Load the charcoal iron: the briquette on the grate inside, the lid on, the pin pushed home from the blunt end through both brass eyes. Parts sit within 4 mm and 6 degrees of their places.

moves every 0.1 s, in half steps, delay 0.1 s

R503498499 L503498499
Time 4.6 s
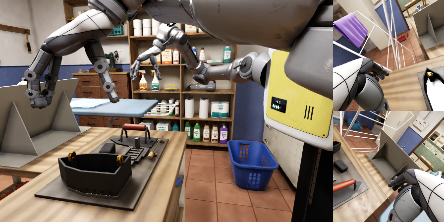C514 R477516477500600500402500481104t509490633i525612635m507613635r489613631e556515533 L460514338500600500598500519104t509510633i525388635m507387635r489387631e531494272

Ri499500500m500498500
Ri497500500m499479498r500489501
Ri494500500m498453484r499455493
Ri493500499m500442458r499437468
Rm501459454r500447443
Rm502483468r500477450
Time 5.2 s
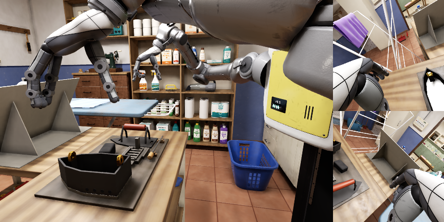C514 R477516477500600500402500481075t509490633i517612634m506550597r488547599e556515533 L460514338500600500598500519104t509510633i525388635m507387635r489387631e531494272

Rr501495477
Rm500499493r502500493
Rm500500495r501500497
hold
hold
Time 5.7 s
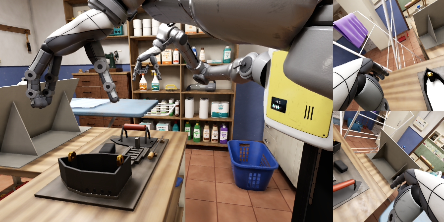C514 R477516477500600500402500481074t509490633i517612634m507547581r489543571e556515533 L460514338500600500598500519104t509510633i525388635m507387635r489387631e531494272

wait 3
R502510473500468500500t501504501i500492502 L499504483500514500500
R500522449500436500500t501508501i499489502 L492510470500530500500
R497528435500420500500t502510500i500487501 L488516458502536501500
R497528435499418502500t502510500i500489500e457536474 L487516460502536501500
R498528436499418502500t502510500i500490500e450534470 L490514462502536501500
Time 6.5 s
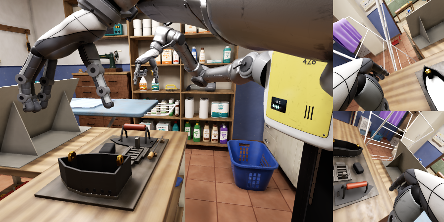C514 R477521468501600501418501442057t510500634i516599636m507547581r489543571e550521529 L458516332500600500600500499104t509510633i525388635m506387635r489387631e536497265

R497528438499418502500t502510500i500490500e441532462 L491512464502536501500
R497526438498418499500t502510500i500490500e435528457 L490514462500536500500
R497528435498418499500t502511500i500489500e429528448 L489514463500536500500
R498528436500420500500t502511500i500489500e425524442 L489514463502536501500
R498528436500420500500t502509500i500495500e429508444 L489514463502536501500
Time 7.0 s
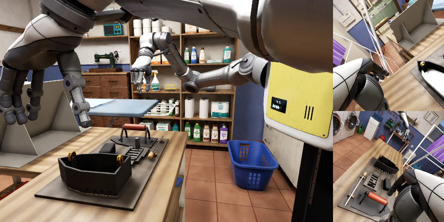C514 R476529452500600500477500403033t513515634i516582636m507547580r489543571e534528518 L455520324500600500594500467104t509510633i525388635m506387635r489387631e542500259

R498526436498420499500t501508500i500495500e435482452 L490512462502536501500
R497528438498420499500t499499500i500495499e437468453 L490512462500536500500
R497528438499420502500t500508499i501485497m500500498r500501498e438458451 L490512462500536500500
R497528438499420502500t500499500i500499500m500501500r500501500e435448445 L489514463502536501500
R498530436500416500500t500503500r500500501e433442437 L489516463502536501500
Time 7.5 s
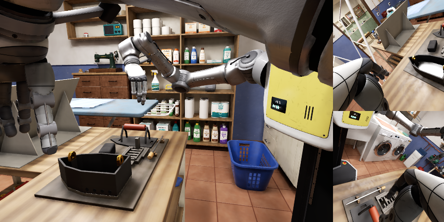C514 R474537436500600500547500412017t514525634i517569634m507547579r489544570e518519506 L451524314500600500579500438104t509510633i525388635m506387635r489387631e543502257

R498534433500414500500m500500501e431448424 L489514463500536500500
R497538435499420502500e436452420 L488512465498536499500
R497540442499430502500e447462424 L489512463498536499500
R500546453499444502500e458472433 L491512464500536500500
R501550459500456500500e468476444 L491510469499534502500
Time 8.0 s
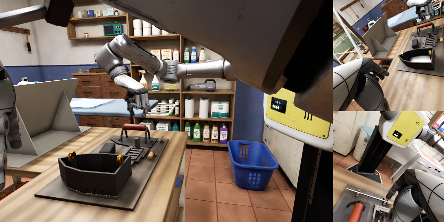C514 R473547420500600500593500463020t514525634i517575636m507547580r489543572e504508488 L448528305501600500555500416104t509510633i525388635m506387635r489387631e539503261

R501546468500472500500e477486456 L495508481499522502500
R500536477499486502500e485492470
R502520489e494494487
hold
hold
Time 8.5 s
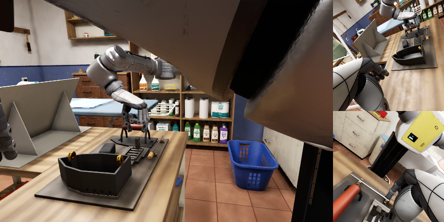C514 R473556414500600500598500480020t514525634i517575636m507547580r489543572e501505483 L447530301500600500543500410104t509510633i525388635m506387635r489387631e538503263

hold
hold
hold
L504496500
R504496500
L504496500
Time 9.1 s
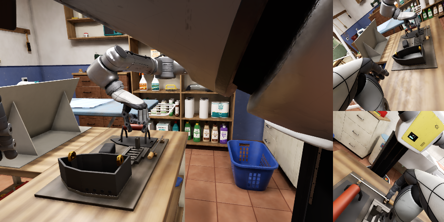C514 R473556414500600500598500480020t514525634i517575636m507547580r489543572e501505483 L447529301500600500543500410104t509510633i525388635m506387635r489387631e538503263

hold
hold
hold
R499518502t500503500i499496500
R498538503i500496499r500500499
R498546503t501513498i501488497m500500498r500500497
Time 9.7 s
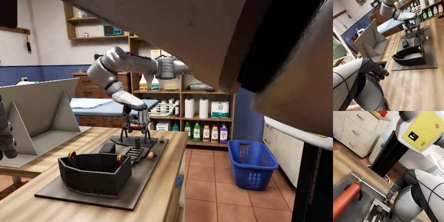C514 R473560414500600500598500479016t515528634i516573635m507547580r489543572e501507483 L447529301500600500543500410104t509510633i525388635m506387635r489387631e538503263

R499538502t500502500i500499500m500500501r500500499
R502524501t500503500i500498500m500500501
R504512500t500508498i501492498m500500498r500500498
R504504500t500500501i500500501m500501500r500500501
R502502501t500501501i499500501m500500501
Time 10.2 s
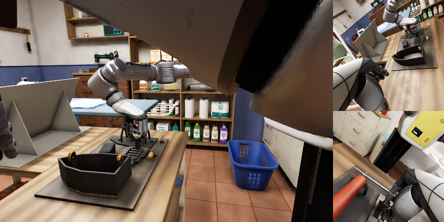C514 R472566414500600500598500480003t516536633i517565634m507547578r489543569e501510482 L447529301500600500543500410104t509510633i525388635m506387635r489387631e538503263

Rt500501500i500499500m500500501
Rt501517495i502484495m500500497r500501498
Rt503527490i505475490m500500496r500500497
Rt503525490i505475489r500500497
Rt502525489i501475488m500500497r500500497
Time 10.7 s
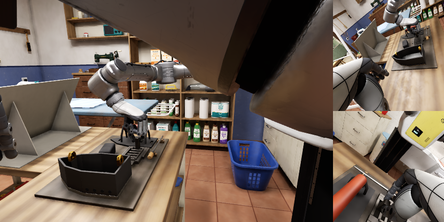C514 R472566415500600500598500479000t517539633i524563635m507547576r489544568e501511482 L447529301500600500543500410104t509510633i525388635m506387635r489387631e538503263

Rt503525489i498475488m500500497r500500497
R503498499t503525489i504476489m500500497r500500497
Rt503525489m500500497r500501497
Rt503525489m500500497r500501497
Rt503525489m500500497r500501497
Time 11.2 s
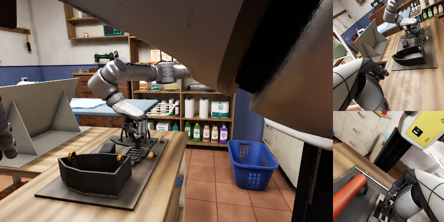C514 R472566415500600500598500479000t517539633i520563634m507547572r489545563e501511482 L447529301500600500543500410104t509510633i525388635m506387635r489387631e538503263

R503496499t504525489m500500497
R502482489t504525489m500501497r500501498
R499468478
R498456473
R499454471
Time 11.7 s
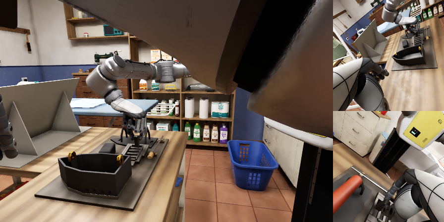C514 R472562411500600500598500479000t517539633i520563634m507548568r489546561e500509480 L447529301500600500543500410104t509510633i525388635m506387635r489387631e538503263

R498446476500500500500e488470474
R499436483
R501420491e491452483
R502410497e495436485
R501406498500502500500e500432488
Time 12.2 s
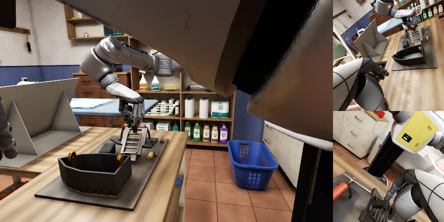C514 R471545407500600500598500480000t517539633i520563634m507548568r489546560e498497476 L447529301500600500543500410104t509510633i525388635m506387635r489387631e538503263

R502412497500504500500e502448489
R500424488500512500500
R496442479500522500500
R492458467500536500500
R489468456500546500500
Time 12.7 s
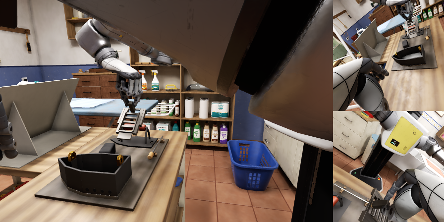C514 R470529403500600501594500465000t517539633i520563634m507548568r489546560e498487474 L447529301500600500543500410104t509510633i525388635m506387635r489387631e538503263

R487480448497556501500t506525489m500501500r500501500
R487488443497562501500t507525489
R485494442499564502500t507525489
R485494442499562502500t507525489
R487496443499562502500t507525489
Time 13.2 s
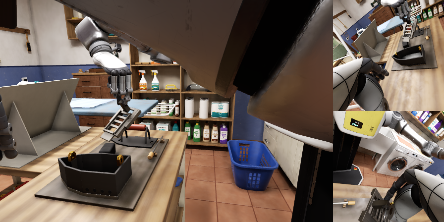C514 R465526389501600501563500422000t517540633i520563634m507549568r489547560e498486474 L447529301500600500543500410104t509510633i525388635m506387635r489387631e538503263

R487496443496562502500t507525489
R487496443496562502500t507525489
R487496443496562502500t508525489e500482493
R486496441499564502500t508525489e501472487
R486496441498564503500t508525489e500470481
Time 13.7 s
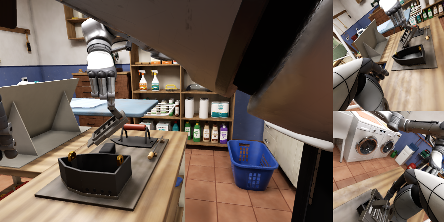C514 R461527374501600501513501401000t517540633i520563634m507549568r489547560e499481473 L447529301500600500543500410104t509510633i525388635m506387635r489387631e538503263

R488500446498558503500t508525489e499474478
R490508454498548503500t508525489e497482477
R493518473498530503500t509525489e496496484
R500526488498514503500t509525489e495510492
R501520498t509525489e497512498
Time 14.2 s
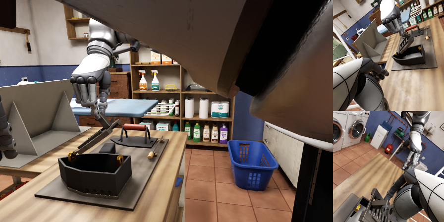C514 R458531364501600501478501402000t517540633i520563634m507549568r489547560e499477469 L447530301500600500543500410104t509510633i525388635m506387635r489387631e538503263

Rt509525489
Rt509525489
Rt510525489
R502496501499502502500t510525489
R494510506495508501500t510526489
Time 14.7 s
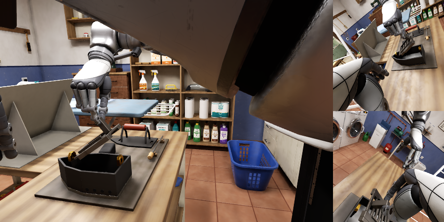C514 R458532364500600500477500403000t517540633i520563634m507549568r489547560e499478469 L447529301500600500543500410104t509510633i525388635m506387635r489387631e538503263

R487526511492514502500t510526489
R489540510493512500500t510526489
R497548505497506501500t511525489
R502550501t511525489
R504550500t511525489e492528493
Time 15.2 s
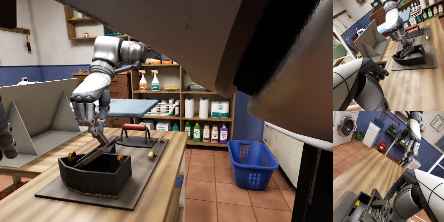C514 R456543365500600496470496405000t517540633i520563635m507549568r489547560e498484472 L447529301500600500543500410104t509510633i525388635m506387635r489387631e538503263

R507544500t511525489e495526497
R510540499t511525489e494524494
R514532499t511525488e497522498
R520524498t512525488e497520498
R520522498t512525488e496518495
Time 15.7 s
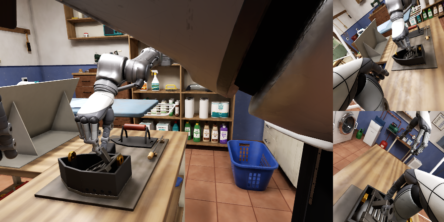C514 R458554364499600496470496405000t517540633i520563635m507549568r489547560e497489472 L447530301500600500543500410104t509510633i525388635m506387635r489387631e538503263

R520522498t512525489e496518495
R520524498t512525489e498516496
R519528500t512525489e498516496
R517526499t512525489
R517524499t513525489
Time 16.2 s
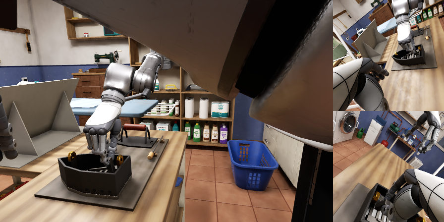C514 R462561363499600496470496405000t517540633i520564635m507549568r489547560e497493472 L447529301500600500543500410104t509510633i525388635m506387635r489387631e538503263

R514520499t513525489
R509514501t513525489
R504506500t513525489
Rt513525489
R502502501t514525489
Rt514525489
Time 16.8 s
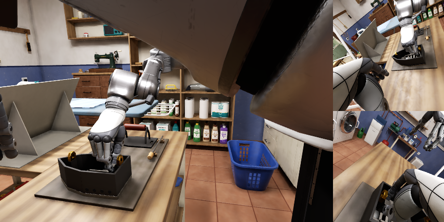C514 R464564363499600496470496405000t517540633i521564635m507549568r489547560e497496472 L447529301500600500543500410104t509510633i525388635m506387635r489387631e538503263

Rt511519493i501479491
Rt504507498i500493498
R502500501t500499500i500501500
hold
Ri500501500
Rt500500499
Rt500498500i500502500
R502492501t499497500i500503500
R502466501
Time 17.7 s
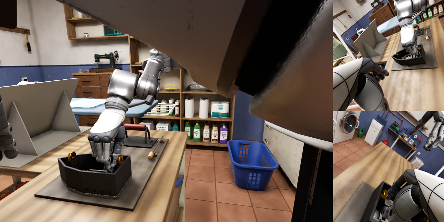C514 R464564363499600496470496405006t516536633i520567635m507549568r489547560e497495472 L447529301500600500543500410104t509510633i525388635m506387635r489387631e538503263

R503438502t499496500i499502500m500499504r500498503
R502422504500502500500t499496501i497501500m500499506r500497507
R499422509500506500500t499494501i497504500m500500506r500497507
R493436524501516498500t499492501i498507501m500500506r500499506
R487452541501528498500t499490500i499510500m500500502r500500504
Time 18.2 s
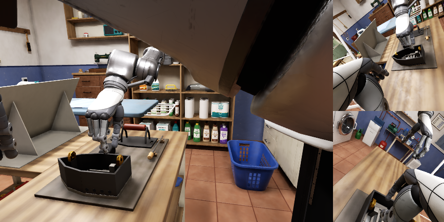C514 R463547365499600496465496406016t515529634i517573635m507548575r489543568e499486475 L447529301500600500543500410104t509510633i525388635m506387635r489387631e538503263

R479470562500542500500t498489500i499511500m500500502r500500503
R472486579502554501500t498491500i499508500m500500502e522492548
R467496590503562499500t499495500m500499504e523494547
R465498593503568499500i500502500
R465500598503570499500
